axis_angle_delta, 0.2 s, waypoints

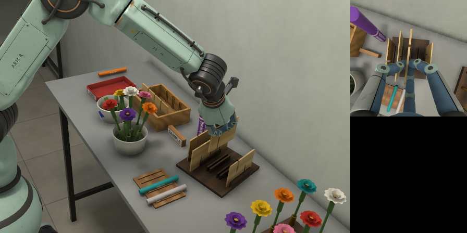R 462 -334 963, 48 6 -87, -34 -91 -25, 0, tips 0 -11 146, 8 0 146, 2 4 142. Base. Camera -301 -831 1600, 62 55 -56, 70 -71 8

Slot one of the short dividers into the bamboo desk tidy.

position: 0.0 0.0 -3.1; rotation: -0.97 0.00 -0.24 0.4; gripper: 3.1; thumb: 0.1 2.6 -1.6; index: -3.1 -1.4 -2.7; middle: 1.8 -2.2 -2.2
